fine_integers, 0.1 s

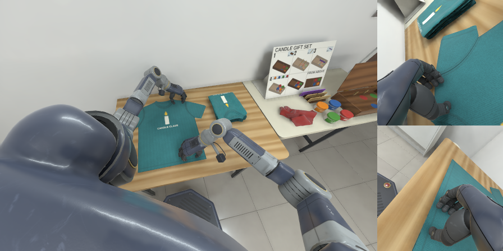R 295 139 815, -1 0 -100, -67 74 1, 40, tips 15 19 124, 21 74 125, 4 74 125, -12 75 122, -27 77 110. L 575 391 818, 0 0 -100, -67 74 0, 40, tips 15 -20 124, 21 -74 125, 4 -74 126, -12 -75 122, -27 -77 110. Base. Head 30 56. Camera 95 37 1429, 48 28 -83, 50 -87 0
29500,13872,81549,11208,-29288,-102,4032,1523,1902,12383,2097,7441,12490,410,7427,12503,-1242,7499,12176,-2748,7678,10961,57455,39068,81839,11342,-29279,63,3970,1489,-1959,12398,2095,-7410,12530,410,-7448,12556,-1237,-7516,12169,-2748,-7677,10960,0,0,0,5223,9787

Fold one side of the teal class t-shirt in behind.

29548,13825,81240,11202,-29279,-59,4035,1525,1891,12486,2097,7439,12589,406,7455,12538,-1244,7482,12174,-2743,7661,10961,57469,39084,81710,11336,-29275,66,3927,1542,-1943,12382,2091,-7426,12489,413,-7452,12585,-1240,-7498,12167,-2742,-7661,10961,-10,0,2,5208,9780
